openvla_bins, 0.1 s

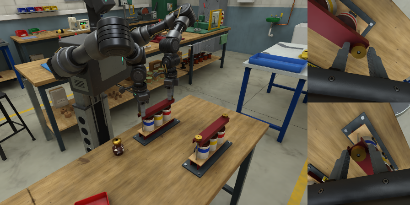R -62 47 971, 3 87 50, -38 -45 81, 38. L 97 -36 1104, 3 87 49, 36 -47 81, 35. Base. Camera 695, -3 -87 -49

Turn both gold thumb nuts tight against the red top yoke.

128 128 128 128 128 128 105 128 128 128 128 128 128 105 128 128 128
